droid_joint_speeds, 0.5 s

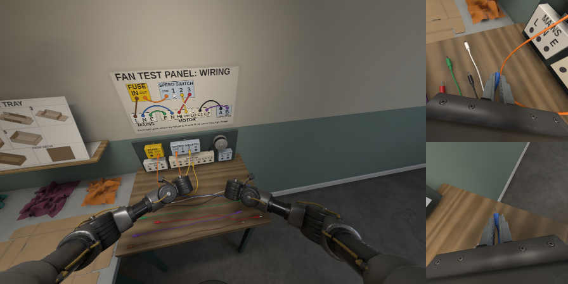R joints 40 18 -73 83 -2 -96 -72, 582 -191 935, 51 -49 -71, -69 -72 0, 11. L joints 35 20 -61 82 -5 -105 -63, 560 265 934, 30 63 -71, 90 -43 0, 11. Torso joints 936. Base. Head 0 40. Camera 135 0 1642, 77 0 -64, 0 -100 0

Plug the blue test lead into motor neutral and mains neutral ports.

[-0.01, 0.16, 0.27, 0.45, -0.33, 0.21, -0.47, 1.00, -0.05, 0.33, 0.00, 0.75, -0.03, 0.04, -0.48, 1.00, 0.000, 0.000, 0.000, 0.000, 0.00, 0.00]
